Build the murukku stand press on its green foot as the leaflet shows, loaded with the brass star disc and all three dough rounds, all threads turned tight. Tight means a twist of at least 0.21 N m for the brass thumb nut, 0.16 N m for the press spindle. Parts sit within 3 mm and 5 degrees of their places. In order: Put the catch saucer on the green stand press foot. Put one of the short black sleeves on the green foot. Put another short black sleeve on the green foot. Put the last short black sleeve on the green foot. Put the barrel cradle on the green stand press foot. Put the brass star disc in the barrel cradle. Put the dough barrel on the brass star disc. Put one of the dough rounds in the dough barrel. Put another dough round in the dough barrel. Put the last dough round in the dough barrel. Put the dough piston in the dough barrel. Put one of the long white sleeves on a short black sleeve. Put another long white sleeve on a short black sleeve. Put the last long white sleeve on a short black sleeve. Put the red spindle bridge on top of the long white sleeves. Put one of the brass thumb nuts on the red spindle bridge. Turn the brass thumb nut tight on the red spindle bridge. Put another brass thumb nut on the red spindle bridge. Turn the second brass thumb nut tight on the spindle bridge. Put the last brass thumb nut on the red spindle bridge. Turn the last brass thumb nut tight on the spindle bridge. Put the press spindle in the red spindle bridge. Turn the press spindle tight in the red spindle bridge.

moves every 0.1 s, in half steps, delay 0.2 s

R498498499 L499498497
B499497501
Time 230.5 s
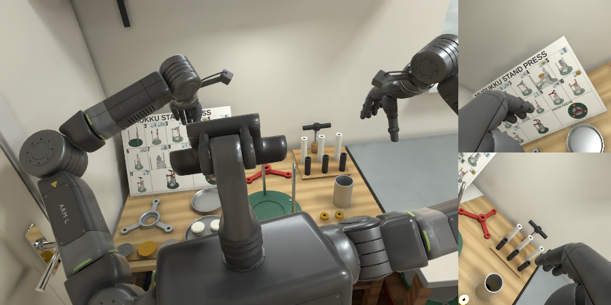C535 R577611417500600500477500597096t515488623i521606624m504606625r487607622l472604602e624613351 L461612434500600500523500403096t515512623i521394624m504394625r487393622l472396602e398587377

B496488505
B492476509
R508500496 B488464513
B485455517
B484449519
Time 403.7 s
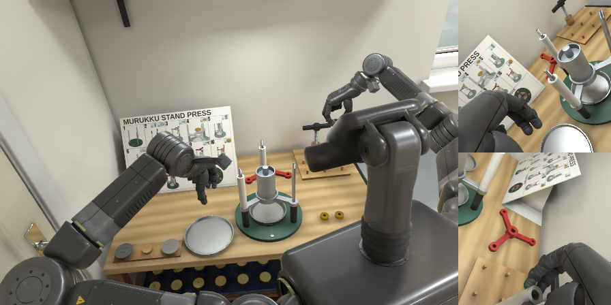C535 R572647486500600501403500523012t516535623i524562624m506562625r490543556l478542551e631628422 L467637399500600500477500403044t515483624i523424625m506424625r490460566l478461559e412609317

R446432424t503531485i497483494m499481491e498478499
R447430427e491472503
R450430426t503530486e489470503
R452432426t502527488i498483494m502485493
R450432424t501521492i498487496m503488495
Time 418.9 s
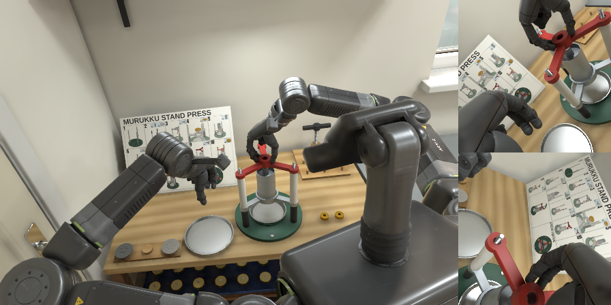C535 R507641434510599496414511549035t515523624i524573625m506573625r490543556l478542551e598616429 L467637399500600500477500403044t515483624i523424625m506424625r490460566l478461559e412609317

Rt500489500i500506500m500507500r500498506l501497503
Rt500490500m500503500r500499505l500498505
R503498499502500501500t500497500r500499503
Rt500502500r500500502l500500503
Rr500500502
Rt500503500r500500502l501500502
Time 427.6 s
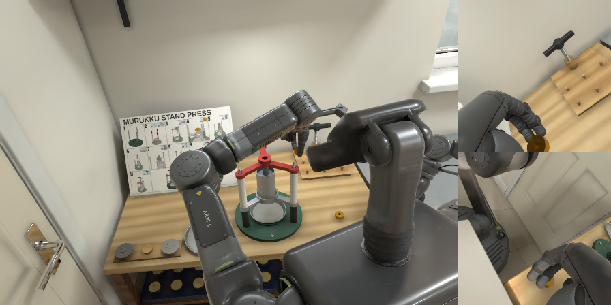C535 R603687408500600499415499448044t515517624i523576625m506576625r490540566l479539559e674622370 L530640447500600500504500400020t515472624i524437625m506436625r490458556l478458551e463610382

L414464528500474500500e481478486
L428474536500476500500e494482492
L449480536500480500500e510486501
L471486526502486501500t501484496i498508498r500499500
L488492511t501485496i498507498
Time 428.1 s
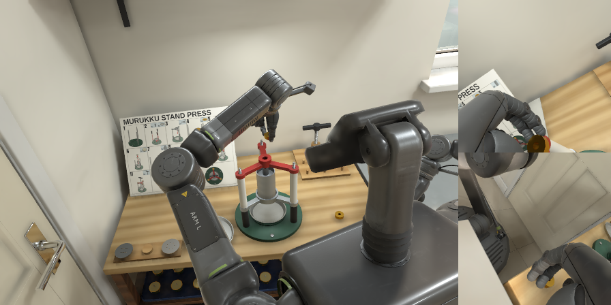C535 R603687408500600500415499448044t515517624i523576625m506576625r490540566l479539559e674622370 L508630454501600500526499404020t515472624i524437625m506436625r490458556l478458551e458606379

hold
hold
L497498497
L497500497
L498510499
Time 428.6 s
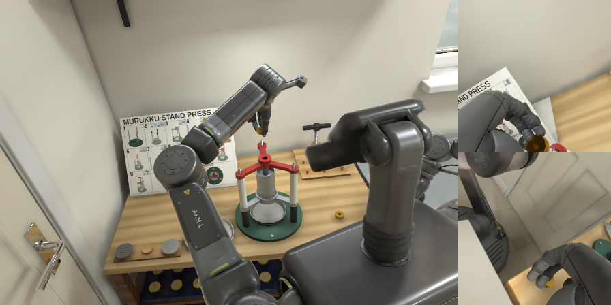C535 R603687408500600500415499448044t515517624i523576625m506576625r490540566l479539559e674622370 L507630456500600500529500404020t515471624i523436625m506436625r490457556l478458551e459605379

L497522501
L498526499501500498500
L499522497
L499518496
L499514497
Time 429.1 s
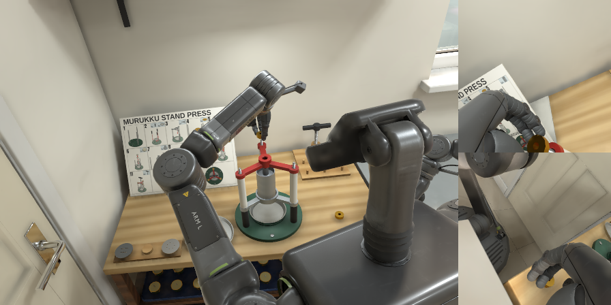C535 R603687408500600499415499448044t515517624i523576625m506576625r490540566l479539559e674622370 L507635457501600501529500404020t515471624i523436625m506436625r490457556l478458551e457608379

L499514497
L499516497
hold
L499502497
Lt501484496i499508498
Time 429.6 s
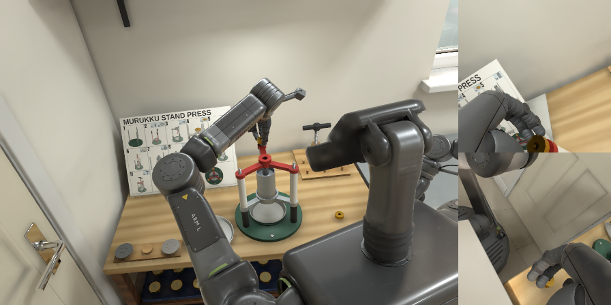C535 R603687408500600500415499448044t515517624i523576625m506576625r490540566l479539559e674622370 L507639457501600501529500404020t515472624i523437625m506436625r490457556l478458551e457611380

Lt501485496i499507498m500507498
Lt501484496i499508498m500508498
L499498497500506500500t501480494i498509497m500509497
L499498497499518502500t501478493i498511497m500510496
L499498497499542502500t501482494i498509497m500509496
L499498497499576502500t500486496i499507498m500507497e466522487
L497500497500600500500t500485496
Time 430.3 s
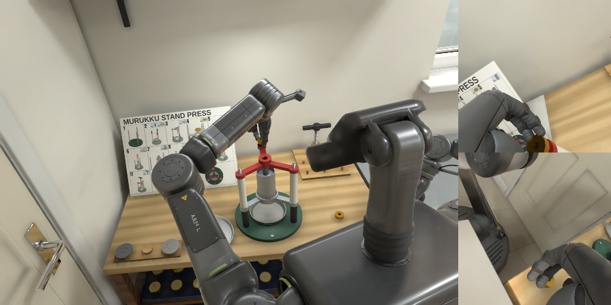C535 R603687408500600500415499448044t515517624i523576625m506576625r490540566l479539559e674622370 L507639457500600500520500402020t515471624i523437625m506436625r490457556l478458551e455612379

L497498497500608500500t501482495i499508498m500508497
L497498497501608498500t501479493i499510497m500510496
L499498497501606498500i498511496
L499498497501600498500t500488497i499506498m500506498
L499500497500592500500t500499500i500501500m500501500
